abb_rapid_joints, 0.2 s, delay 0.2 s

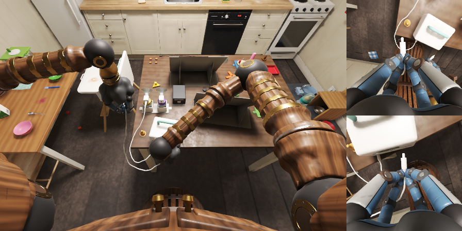R joints 9 77 -124 131 46 -88 -69, 377 29 158, 30 -6 -95, -90 -36 -26, 0, tips 0 -7 179, 9 1 179, 0 11 180, -10 2 181. L joints 59 85 -90 134 -94 94 43, 498 219 381, 0 0 -100, 85 -53 0, 0, tips 0 7 182, 9 -3 183, -2 -10 182, -11 0 182. Torso joints 587. Base. Head 0 57. Camera 107 3 938, 54 0 -84, 0 -100 0
T_ROB_R: MoveAbsJ [9.4,77.4,-124.2,130.5,46.0,-88.2,-69.0], vmax, fine, tool0;
T_ROB_R: g_MoveTo 0.0;
T_ROB_R: Set_thumb [0.0,-7.1,179.1];
T_ROB_R: Set_index [9.5,1.2,179.2];
T_ROB_R: Set_middle [0.3,10.7,179.9];
T_ROB_R: Set_ring [-9.5,1.9,180.8];
T_ROB_L: MoveAbsJ [59.4,84.5,-90.1,134.3,-94.4,93.8,42.8], vmax, fine, tool0;
T_ROB_L: g_MoveTo 0.0;
T_ROB_L: Set_thumb [0.0,7.4,181.9];
T_ROB_L: Set_index [9.1,-2.6,183.0];
T_ROB_L: Set_middle [-1.7,-9.8,182.3];
T_ROB_L: Set_ring [-11.1,-0.3,181.8];
Set_torso [587.0];
Set_base [0.0,0.0,0.0];
Set_head [0.0,57.2];

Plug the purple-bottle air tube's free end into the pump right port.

T_ROB_R: MoveAbsJ [-0.3,74.0,-126.8,121.9,42.9,-87.0,-74.3], vmax, fine, tool0;
T_ROB_R: Set_thumb [0.0,19.1,161.0];
T_ROB_R: Set_index [-27.1,0.1,151.4];
T_ROB_R: Set_middle [-0.4,-27.3,150.9];
T_ROB_R: Set_ring [30.5,0.1,149.7];
T_ROB_L: MoveAbsJ [56.0,83.6,-93.2,132.0,-98.9,91.5,31.8], vmax, fine, tool0;
T_ROB_L: Set_thumb [0.0,-23.9,161.5];
T_ROB_L: Set_index [-35.2,-0.3,150.2];
T_ROB_L: Set_middle [-0.1,33.1,150.4];
T_ROB_L: Set_ring [31.0,0.4,149.8];
Set_base [0.0,0.1,0.0];
Set_head [-0.1,57.3];
